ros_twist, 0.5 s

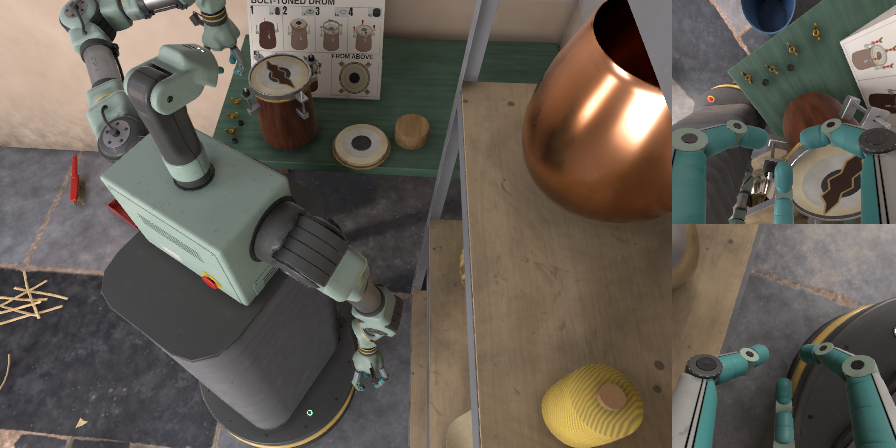R 88 -314 333, -34 -25 -91, -28 95 -15, 36, tips 0 -26 146, 22 13 147, -22 13 147. L 434 350 1013, 0 0 -100, 90 44 0, 34, tips 0 25 132, 21 -13 133, -21 -13 132. Base. Camera -223 -482 1839, 42 33 -85, 56 -83 -4

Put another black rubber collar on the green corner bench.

right_twist: {linear: {x: 0.000, y: 0.000, z: 0.000}, angular: {x: 0.00, y: 0.00, z: 0.00}}
right_gripper: {position: 0.036}
right_thumb: {thumb_x: 0.000, thumb_y: 0.000, thumb_z: 0.000}
right_index: {index_x: 0.000, index_y: 0.000, index_z: 0.000}
right_middle: {middle_x: 0.000, middle_y: 0.000, middle_z: 0.000}
left_twist: {linear: {x: -0.032, y: -0.095, z: -0.040}, angular: {x: 0.01, y: 0.00, z: 0.38}}
left_gripper: {position: 0.034}
left_thumb: {thumb_x: 0.000, thumb_y: 0.000, thumb_z: 0.000}
left_index: {index_x: 0.000, index_y: 0.000, index_z: 0.000}
left_middle: {middle_x: 0.000, middle_y: 0.000, middle_z: 0.000}
cmd_vel: {linear: {x: 0.000, y: 0.000}, angular: {z: 0.000}}
